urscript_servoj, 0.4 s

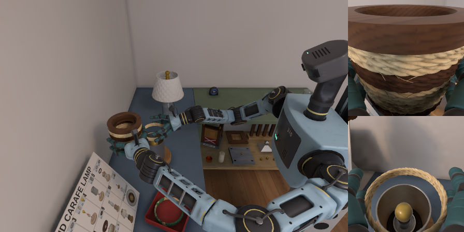R joints 34 29 -34 106 12 -47 121, 657 -116 949, 92 29 -26, 30 -96 0, 112, tips 18 -68 130, 19 68 130, -19 70 129, -19 -70 129. L joints 88 39 -88 73 -35 20 -148, 710 75 1044, 62 -76 -18, -77 -63 0, 112, tips 19 67 129, 19 -69 129, -19 -66 130, -19 66 130. Torso joints 600. Base. Camera 447 636 1559, 12 -81 -57, -99 -14 -1
servoj([0.5857, 0.4990, -0.5890, 1.8552, 0.2055, -0.8270, 2.1103]) # right
rq_move(0) # right
set_thumb([0.018, -0.068, 0.130]) # right
set_index([0.019, 0.068, 0.130]) # right
set_middle([-0.019, 0.070, 0.129]) # right
set_ring([-0.019, -0.070, 0.129]) # right
servoj([1.5414, 0.6837, -1.5309, 1.2740, -0.6126, 0.3478, -2.5855]) # left
rq_move(0) # left
set_thumb([0.019, 0.067, 0.129]) # left
set_index([0.019, -0.069, 0.129]) # left
set_middle([-0.019, -0.066, 0.130]) # left
set_ring([-0.019, 0.066, 0.130]) # left
set_torso([0.600])
set_base([0.000, 0.000, 0.0000])

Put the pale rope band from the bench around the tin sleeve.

servoj([0.5911, 0.4845, -0.6024, 1.8235, 0.2109, -0.7987, 2.0965]) # right
set_middle([-0.019, 0.049, 0.135]) # right
set_ring([-0.019, -0.048, 0.136]) # right
servoj([1.5412, 0.6847, -1.5297, 1.2752, -0.6121, 0.3483, -2.5860]) # left
rq_move(16) # left
set_thumb([0.019, 0.045, 0.135]) # left
set_index([0.018, -0.033, 0.135]) # left
set_middle([-0.020, -0.031, 0.135]) # left
set_ring([-0.020, 0.031, 0.135]) # left
set_base([0.000, 0.000, -0.0004])
